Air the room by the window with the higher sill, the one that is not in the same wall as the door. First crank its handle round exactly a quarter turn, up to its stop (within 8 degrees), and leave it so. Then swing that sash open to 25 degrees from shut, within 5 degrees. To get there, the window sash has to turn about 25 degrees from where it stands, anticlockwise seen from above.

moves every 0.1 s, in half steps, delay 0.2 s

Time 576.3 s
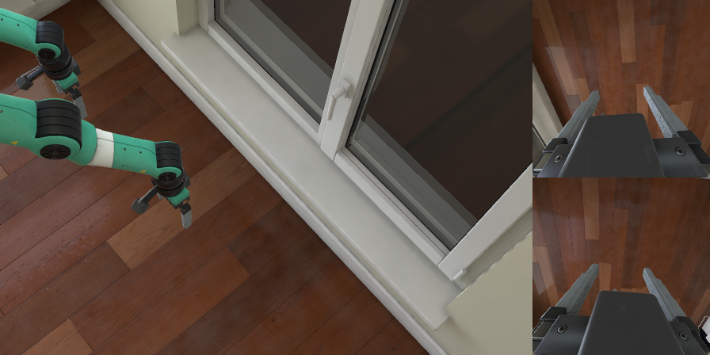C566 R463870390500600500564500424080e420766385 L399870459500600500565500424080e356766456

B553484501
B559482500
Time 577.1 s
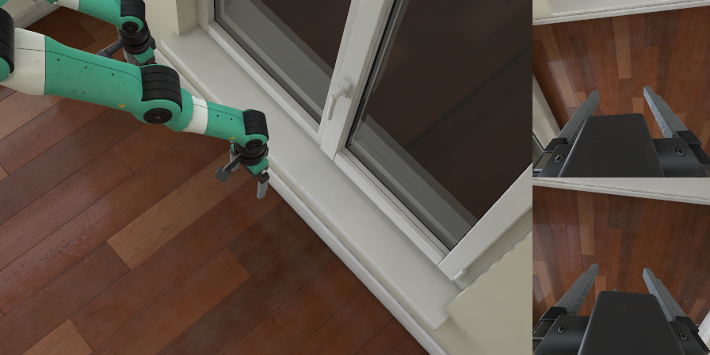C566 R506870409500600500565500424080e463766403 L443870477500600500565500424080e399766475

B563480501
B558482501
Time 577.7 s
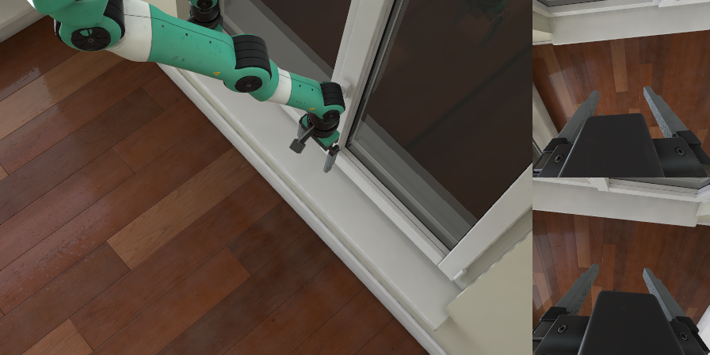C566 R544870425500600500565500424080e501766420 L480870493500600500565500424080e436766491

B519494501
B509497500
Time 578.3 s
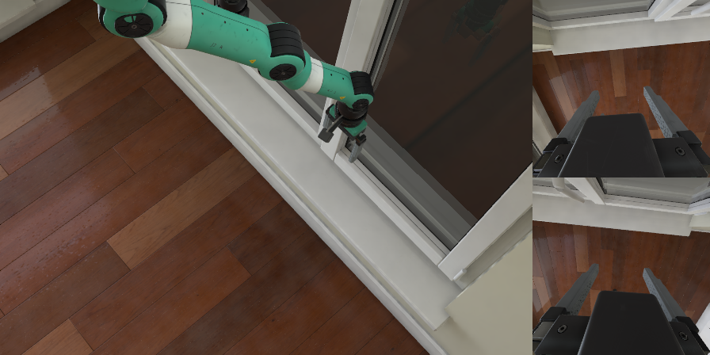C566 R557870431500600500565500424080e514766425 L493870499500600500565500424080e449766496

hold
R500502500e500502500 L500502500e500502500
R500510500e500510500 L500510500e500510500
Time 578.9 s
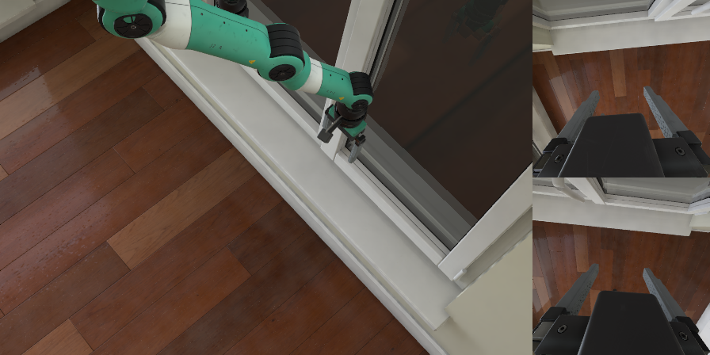C566 R557870431500600500565500424080e514766425 L493870499500600500565500424080e449766496

R500548500e492554499 L500548500e492556499
R500558500e488566498 L500558500e488566500
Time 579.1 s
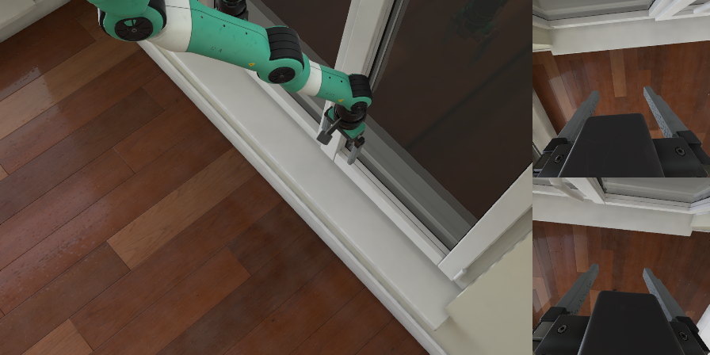C566 R557873431500600500565500424080e514769425 L493873499500600500565500424080e449769496

R502566500e486572498 L502566500e484572499
R502564500e490566500 L502564500e490566500
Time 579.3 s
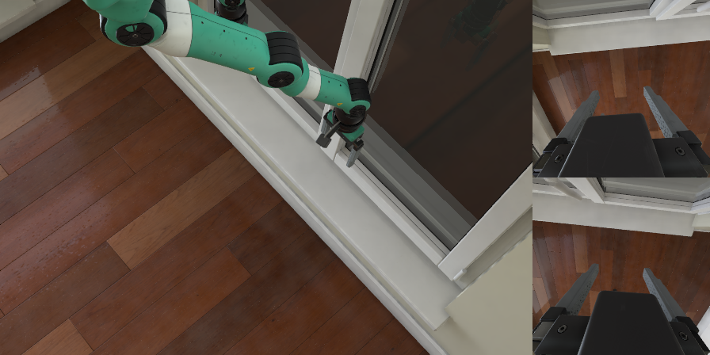C566 R557877431500600500565500424080e513773425 L492877499500600500565500424080e449773496

R502560500e494560499 L502560500e494560499
R504554501e500554500 L504556499e500554500
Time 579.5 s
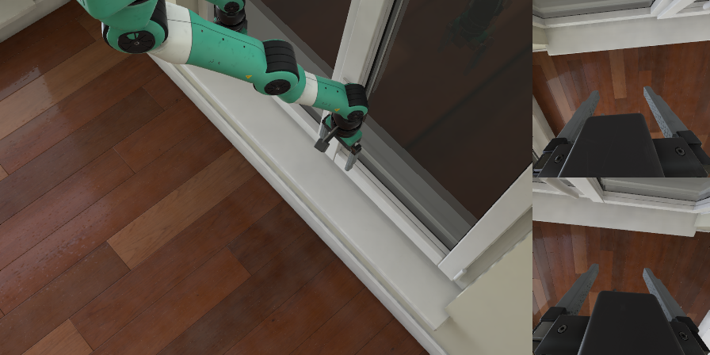C566 R556883431501600500565500424080e512780425 L492883499501600500565500424080e447780496

R504556501e498556500 L502558500e498556500
R502558502e498556500 L502556500e498556500
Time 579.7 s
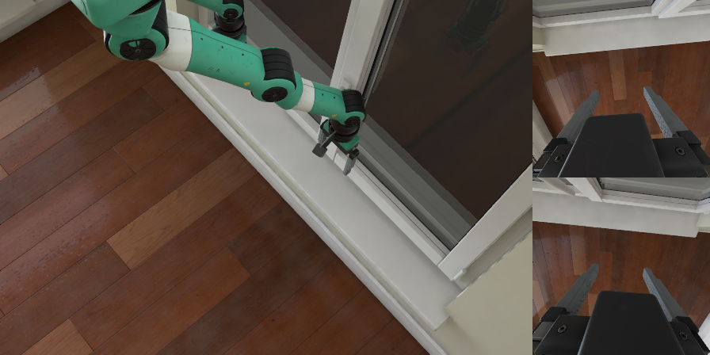C566 R556888431501600500565499424080e512785425 L492888499501600500565499424080e447785496

R502558500e498556500 L502556502e498556500
R502556500e498556500 L502556502e500554500
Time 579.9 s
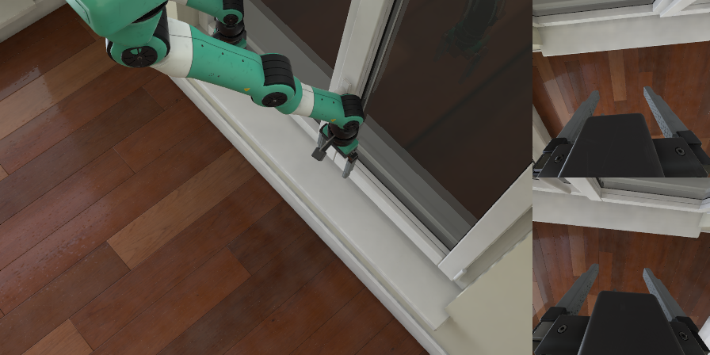C566 R556893431501600500565499424080e512790425 L492893499501600500565499424080e447790496

R502556500e500554500 L502556502e498556500
R502556500e498556500 L502558500e498556500
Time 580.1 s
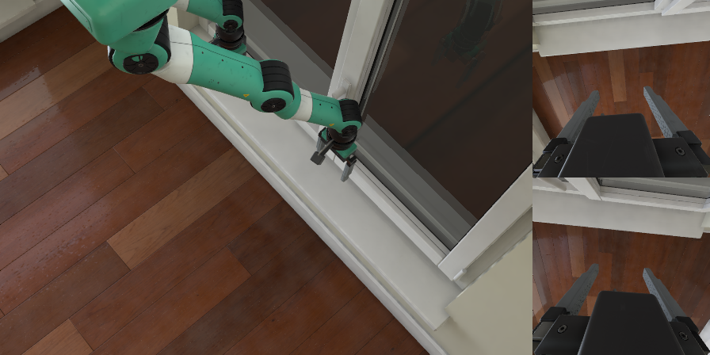C566 R556897431501600500565499424080e511795425 L492897498501600500565499424080e447795496

R502558500e498556500 L502558500e498556500
R502558502e498556500 L502558500e498556500
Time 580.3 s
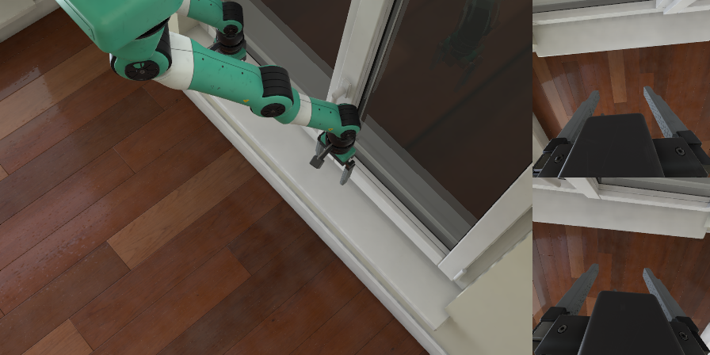C566 R556902431501600500565499424080e512800425 L492902499501600500565499424080e447800496

R502556502e498556500 L502556500e500554500
R502556502e500554500 L502556500e500554500
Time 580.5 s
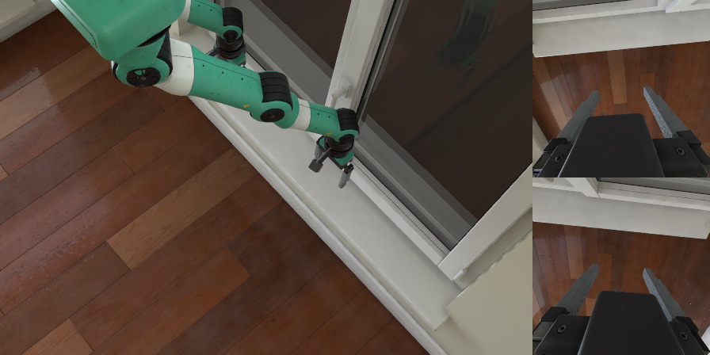C566 R556908431501600500565499424080e512805425 L492908499501600500565499424080e447805496

R502554500e500554500 L502554500e500552500
R502556500e498556500 L502556500e498556500
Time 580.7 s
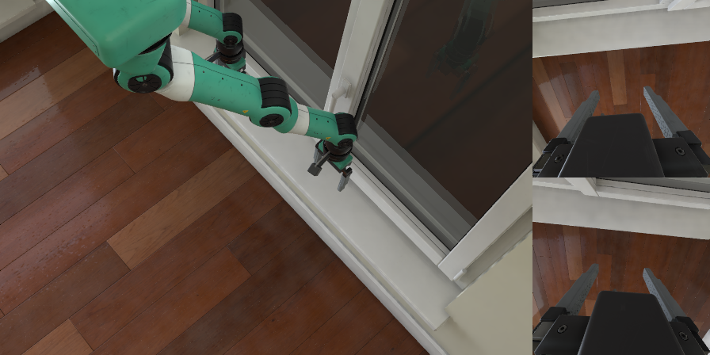C566 R556913431501600500565499424080e512810425 L492913499501600500565499424080e447810496

R502558500e498558498 L502558500e498558500
R502558500e496558499 L502558500e496558501
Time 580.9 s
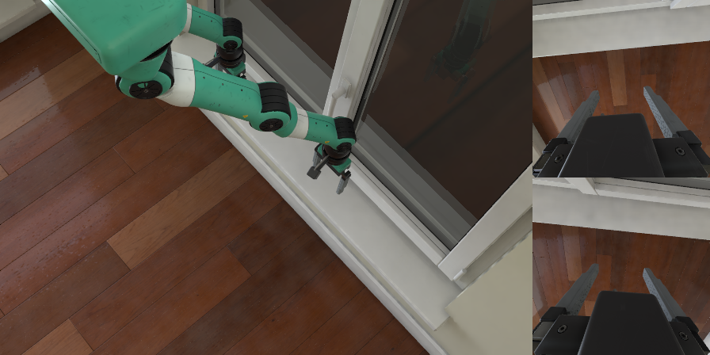C566 R556918431501600500565499424080e512815425 L492918499501600500565499424080e447815496

R502556500e500554500 L502556500e500554500
R502554500e500554500 L502554502e500554500
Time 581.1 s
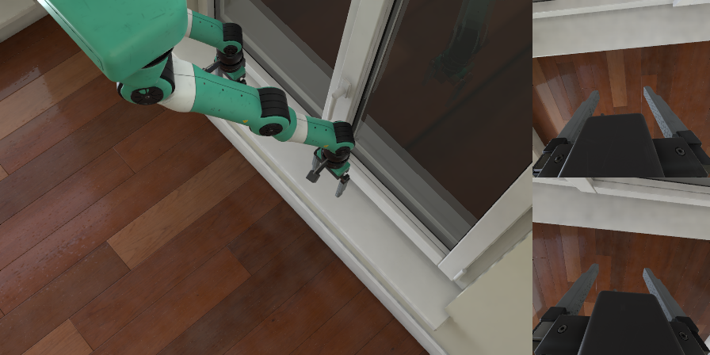C566 R556923431501600500565499424080e512820425 L492923499501600500565499424080e447820496

R502556502e500554500 L502554502e500554500
R502556502e500554500 L502556500e500554500
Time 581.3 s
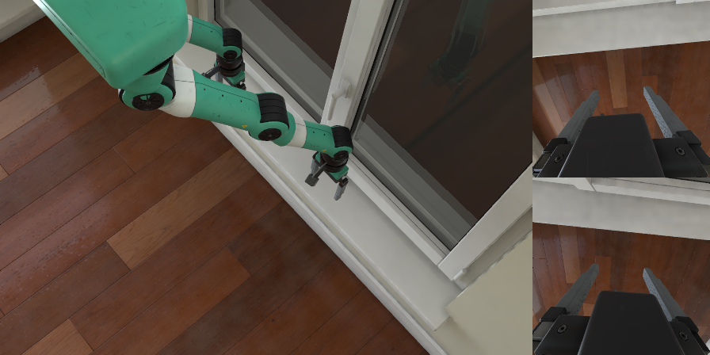C566 R556928431501600500565499424080e512825425 L492928499501600500565499424080e447825496

R502552500e502550502 L502552500e502550500
R502544500e516534501 L502544500e514534500
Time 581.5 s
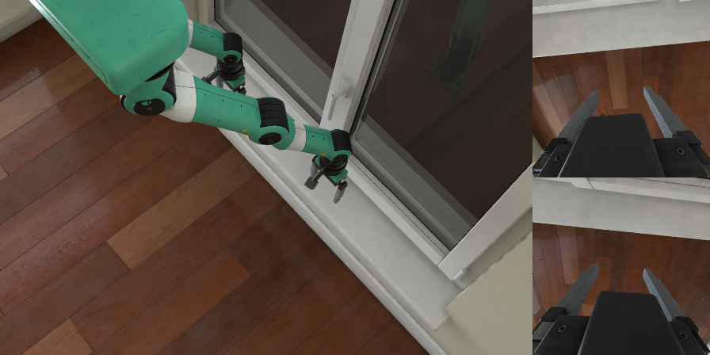C566 R556933431501600500565500424080e512830425 L492933499501600500565499424080e447830496

R502534500e514524502 L502534500e514524502
R500524500e508518501 L502524500e508518501
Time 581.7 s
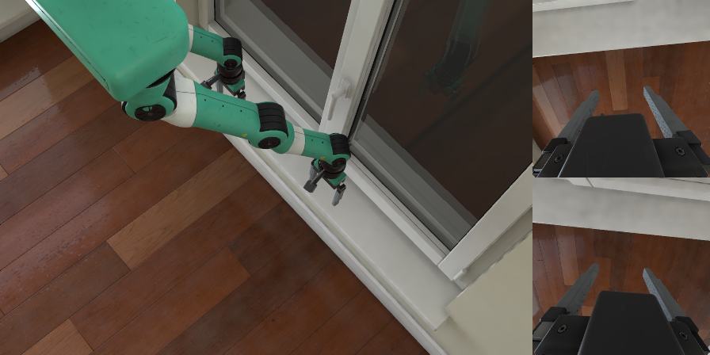C566 R556937431501600500565500424080e512835425 L492937499501600500565499424080e447835496

Re500512500 Le500512500
R498506500 L498506500
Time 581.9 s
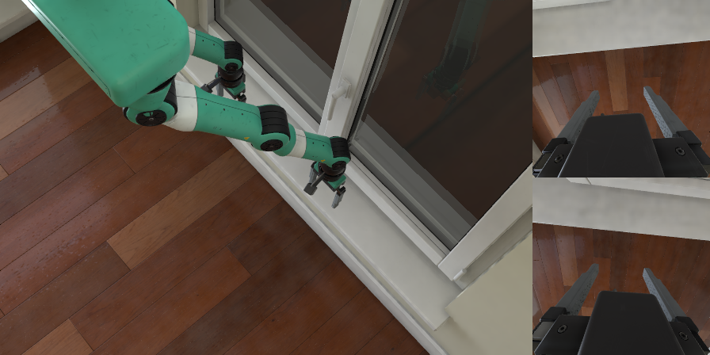C566 R557941431500600500565500424080e514837425 L493941499500600500565500424080e449837496

Re498502500 Le500502500
hold
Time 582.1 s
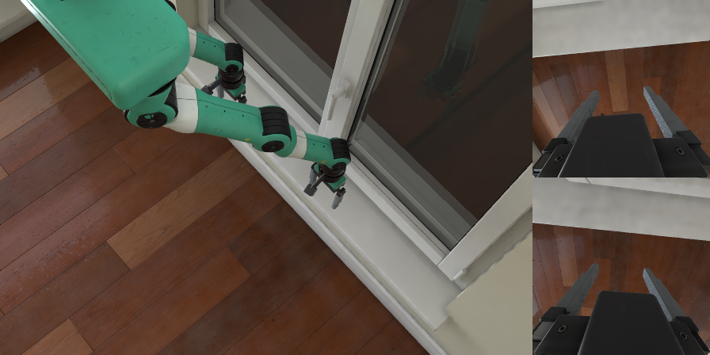C566 R557943431500600500565500424080e514838425 L493943499500600500565500424080e449839496

hold
hold
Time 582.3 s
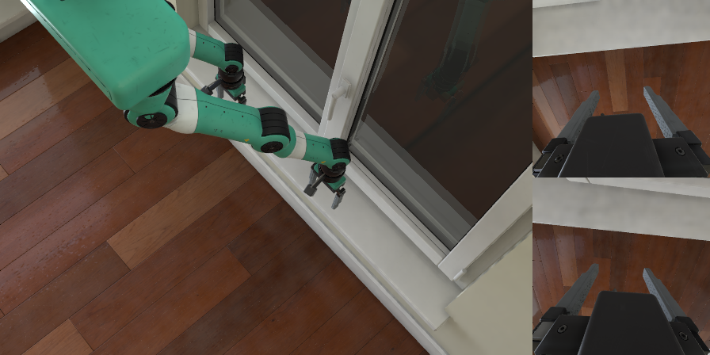C566 R557943431500600500565500424080e513839425 L493943499500600500565500424080e449839496

R508510509499498492500
R520520521495496483500e464540514
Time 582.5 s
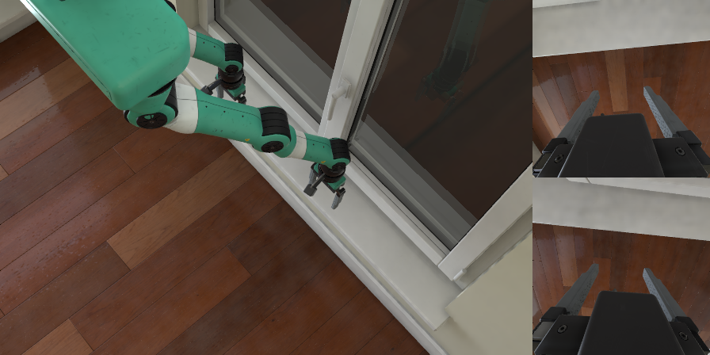C566 R557943431500600500565500424080e514839425 L493943499500600500565500424080e449839496

R528526534493492471500e432572517 Le498500500
R527526540494492463500e413582516
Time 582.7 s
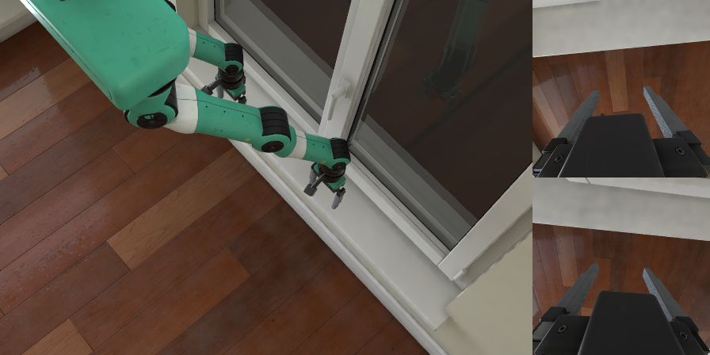C566 R557943431501600500565499424080e514839425 L493943499500600500565500424080e449839496

R523520539495492456500e407578511
R516514538496492454500
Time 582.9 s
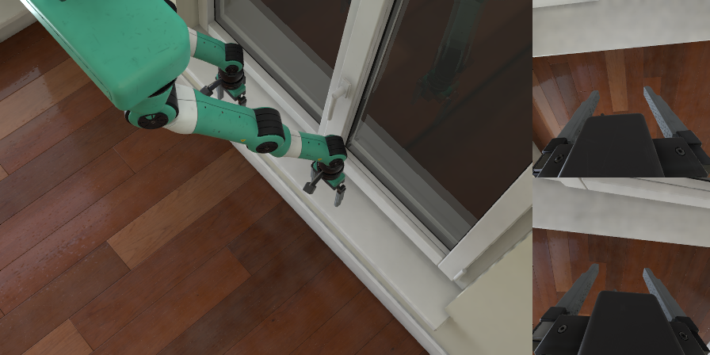C566 R559945433506600498566495425080e509844427 L493943499500600500565500424080e450838496

R512504537501492455500
R506498534503492455500
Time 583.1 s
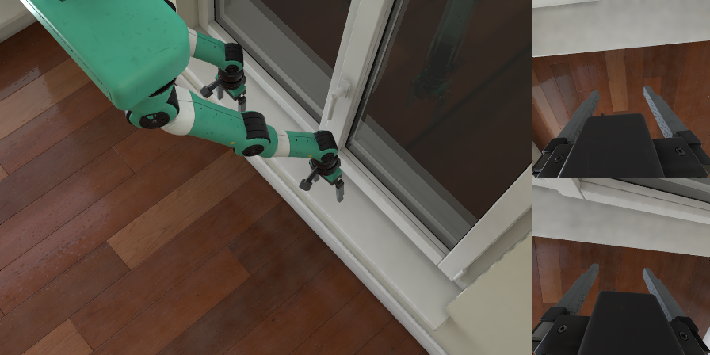C566 R562947437521598496567483428080e501851428 L493943499500600500565500424080e449839496

R501490530507492456500
R497484529509492456500
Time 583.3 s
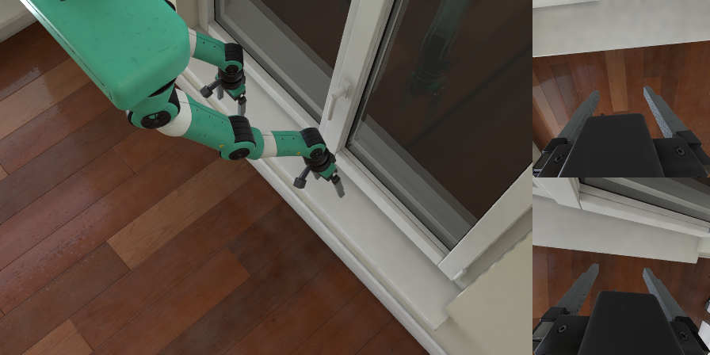C566 R563948441535594497566473429080e493857428 L493943499500600500565500424080e449839496

R493476530513492457500
R491472530513490457500
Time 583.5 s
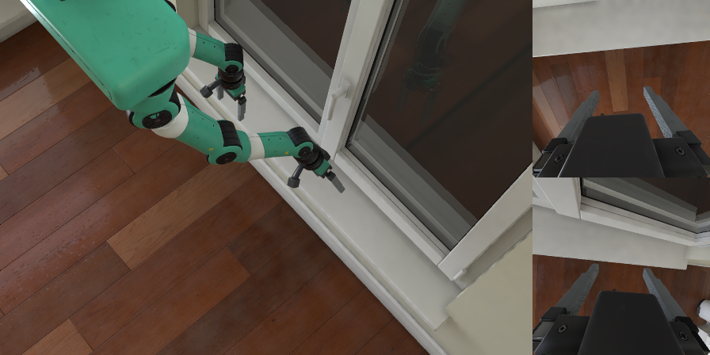C566 R563948443544590498564467430080e485861427 L493943499500600500565500424080e449839496

R487466531516488459500
R485462533518486461500
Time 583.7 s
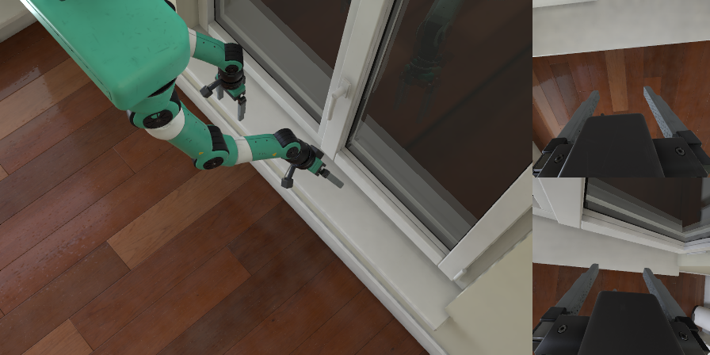C566 R563945446558581503560460431080e477864426 L493943499500600500565500424080e449839496

R481458534520484464500
R480456536522482464500
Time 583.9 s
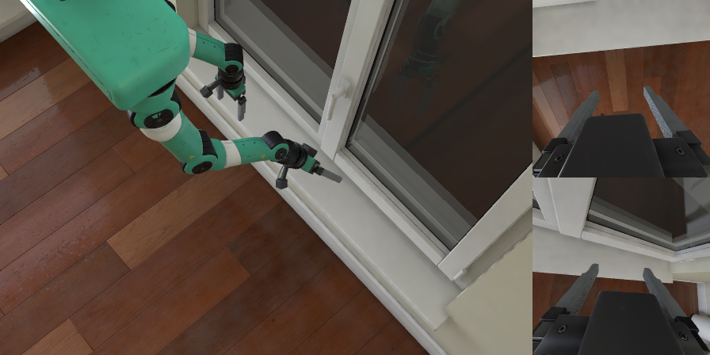C566 R562943448565575507557457431080e471866424 L493943499500600500565500424080e449839496

R476452536525482466500
R472450539525480467500
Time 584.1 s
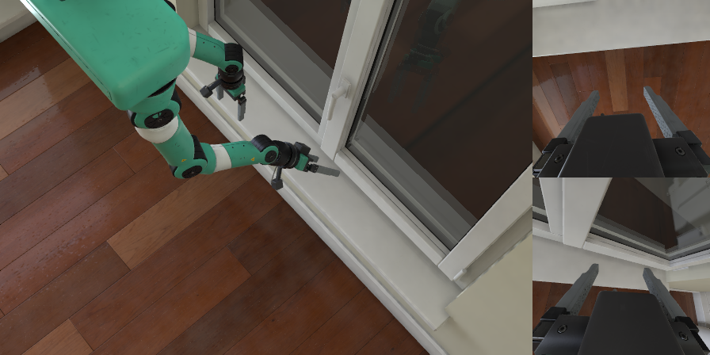C566 R560940451573567514555454431080e465868422 L493943499500600500565500424080e449839496

R470446539526480471500
R468444540526478471500
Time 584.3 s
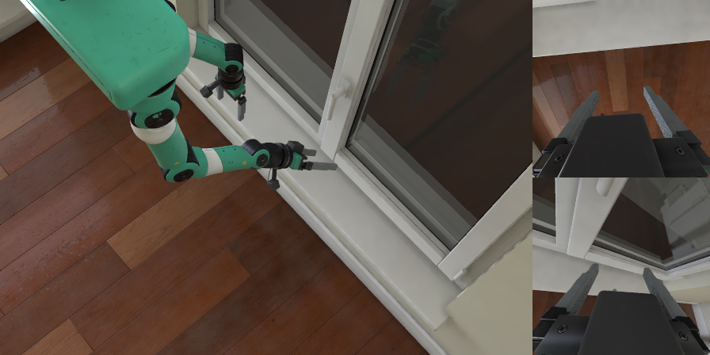C566 R558935455580555525554453430080e461868420 L493943499500600500565500424080e449839496

R466440540528476473500
R464440540528474475500
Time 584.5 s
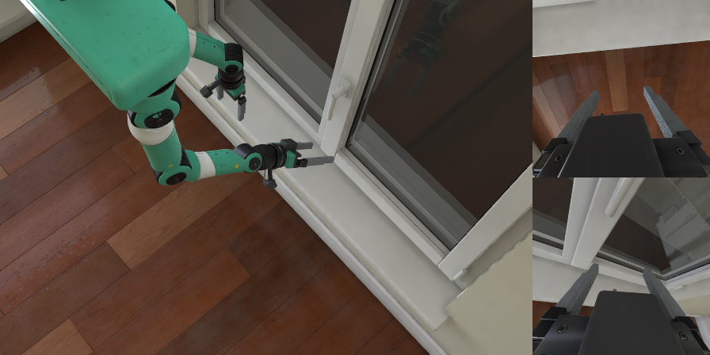C566 R556931458582547531554453430080e457869418 L493943499500600500565500424080e449839496

R467446536525476480500
R474456527520480485500
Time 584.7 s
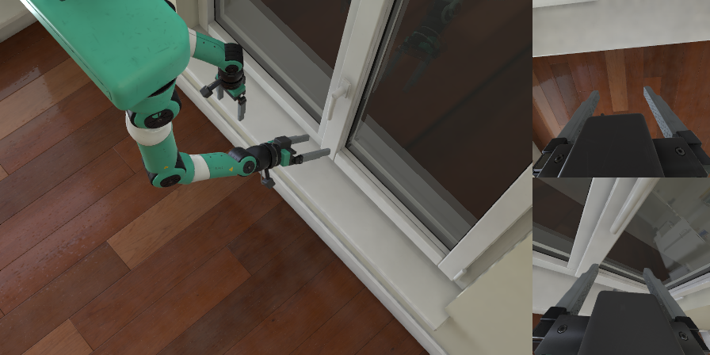C566 R552925462584535542555454430080e454869417 L493943499500600500565500424080e449839496

R485472517513488490500
R493486507
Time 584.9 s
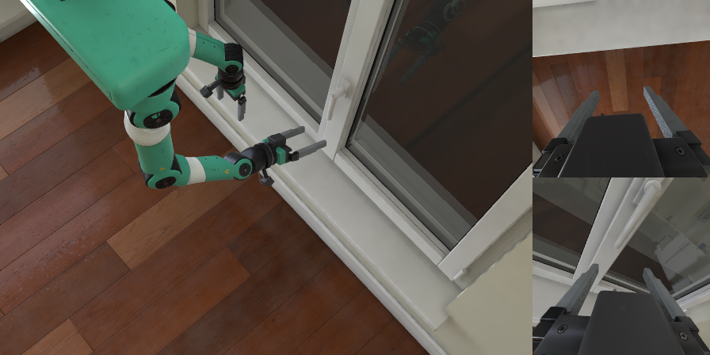C566 R549920466582525551557456431080e452869416 L493943499500600500565500424080e449839496

hold
hold
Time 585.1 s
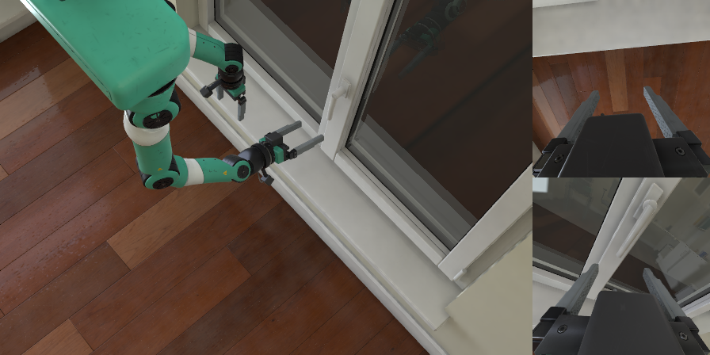C566 R547916468580520556559458431080e451869416 L493943499500600500565500424080e449839496

R518502511500500500496
R539504526502500500489
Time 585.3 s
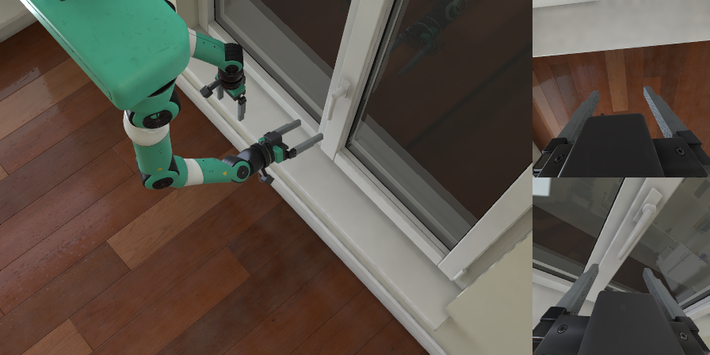C566 R547916468580519557559458431080e451869416 L493943499500600500565500424080e449839496

R564506544
R576506554502500500487
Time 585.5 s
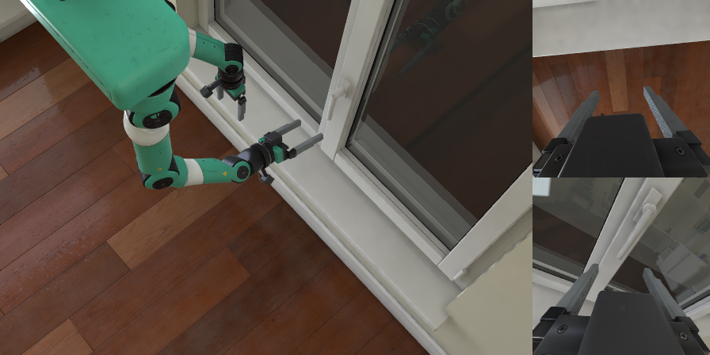C566 R547916468580519557559458431080e451869416 L493943499500600500565500424080e449839496

R570506555
R558502547498500502494
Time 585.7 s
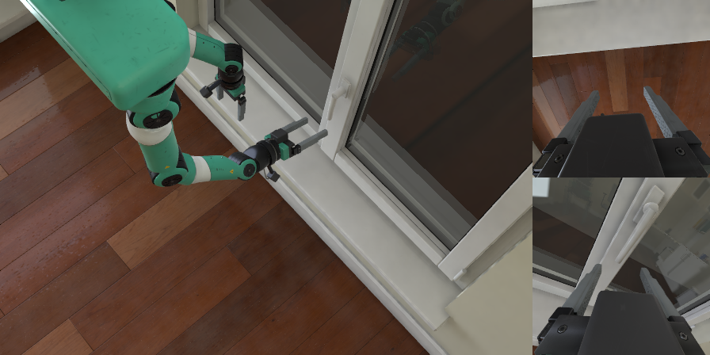C566 R553916472580518557559458431069e458869418 L493943499500600500565500424080e449839496

R542500536
R529500526498502502500
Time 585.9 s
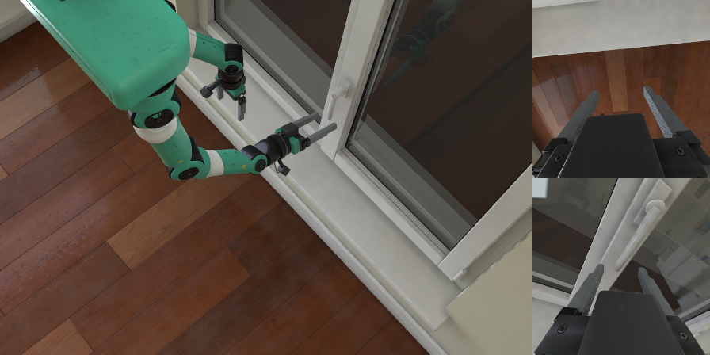C566 R560917477580517557559458431062e467867422 L493943499500600500565500424080e449839496

R517500515
hold
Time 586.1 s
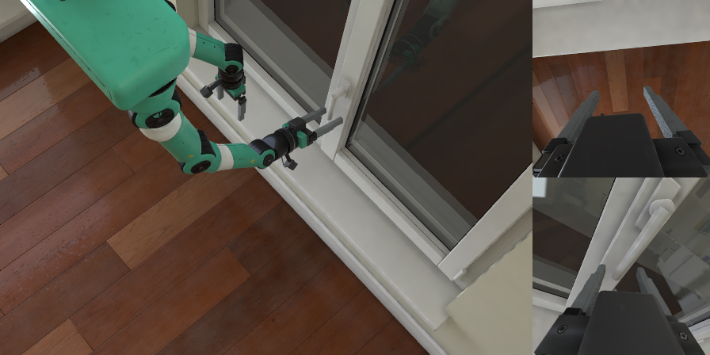C566 R564917480580518557559458431056e472866425 L493943499500600500565500424080e449839496

hold
R500500500500500500460
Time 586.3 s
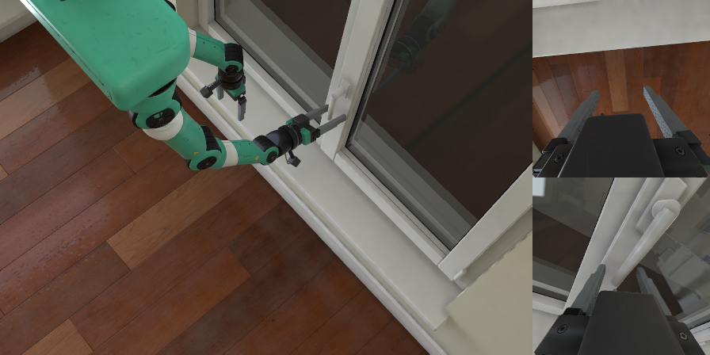C566 R566917482580519556558458430056e475865427 L493943499500600500565500424080e449839496

R500500500500500500460
R500500500500500500460
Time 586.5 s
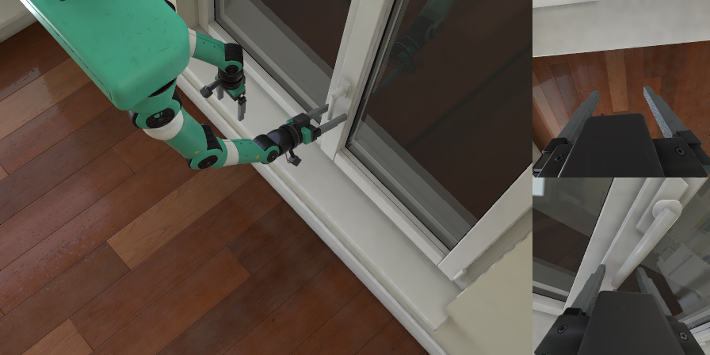C566 R566917482580519556558458430056e475865427 L493943499500600500565500424080e449839496

R500500500500500500460
R500500500500500500461
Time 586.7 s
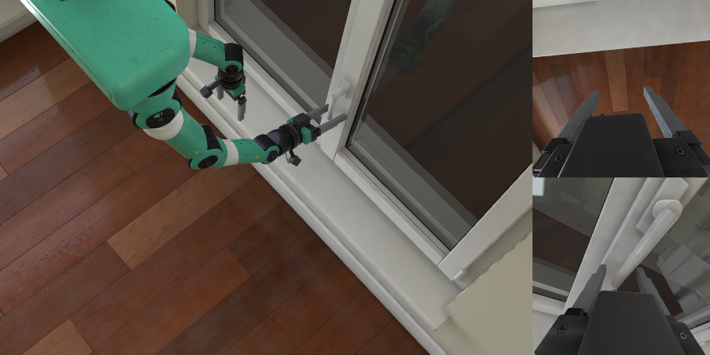C566 R566917482580519556558458430046e475865427 L493943499500600500565500424080e449839496

hold
hold
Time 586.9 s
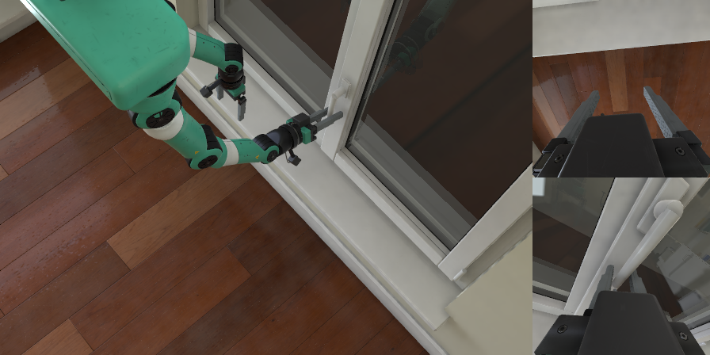C566 R566917482580519556559458431027e475865427 L493943499500600500565500424080e449839496

hold
R507500493486500488500
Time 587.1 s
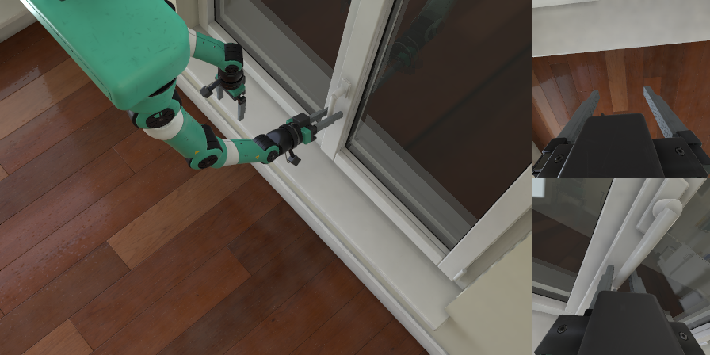C566 R566917482580519557559460430026e475865427 L493943499500600500565500424080e449839496

R512498486474500480500
R519496479467500473500
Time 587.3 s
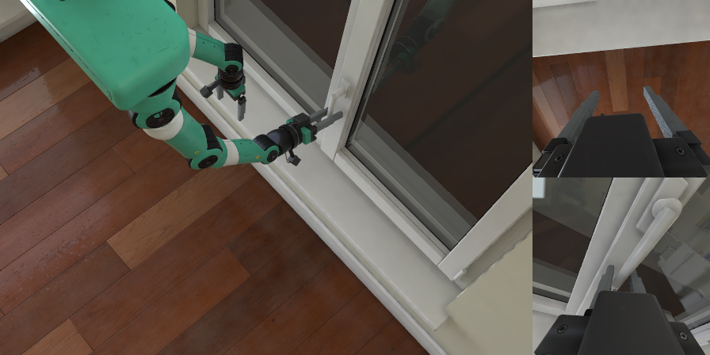C566 R566917482580519557559460430025e475865427 L493943499500600500565500424080e449839496

R525496469463500470500
R530492463460500468500
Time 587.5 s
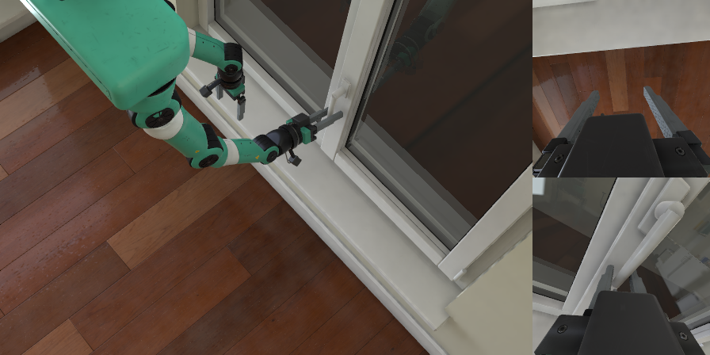C566 R566917482581518556557454432028e476865427 L492943499500600500565500424080e449839496

R534490460458502464500
R536486458456502465500
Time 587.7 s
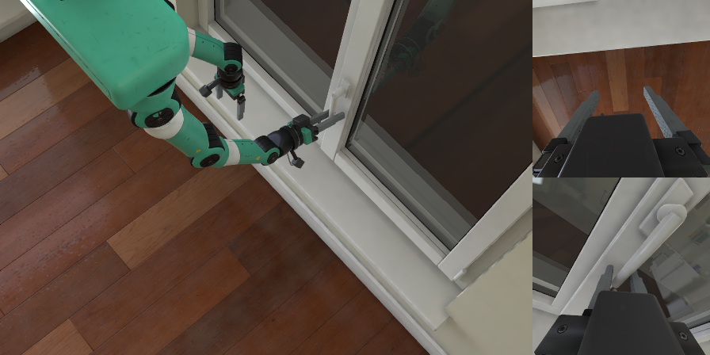C566 R567917481581517556555447435028e477864427 L492943499500600500565500424080e449839496

R536482458456504465500
R536478458456504465500
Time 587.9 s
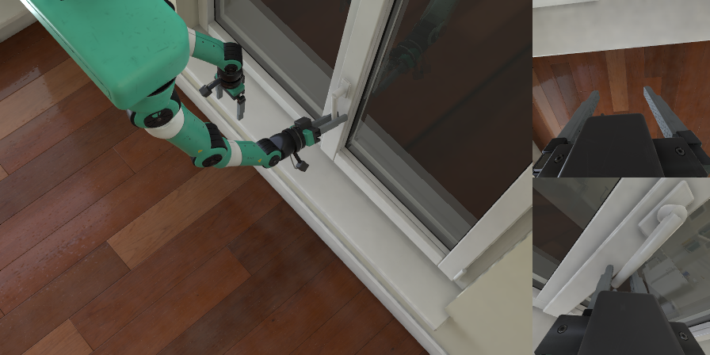C566 R569916478583515554549434443028e478864427 L492943499500600500565500424080e449839496

R536474460456504465500
R536470460455502463500
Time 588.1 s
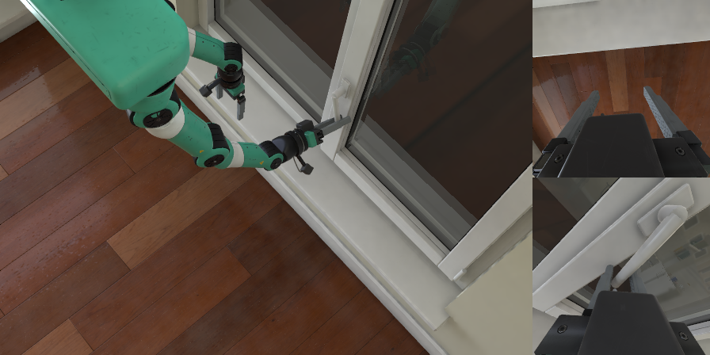C566 R571915476584513552543425450028e480863427 L492943499500600500565500424080e449839496

R534468462456502465500
R533464464458502464500
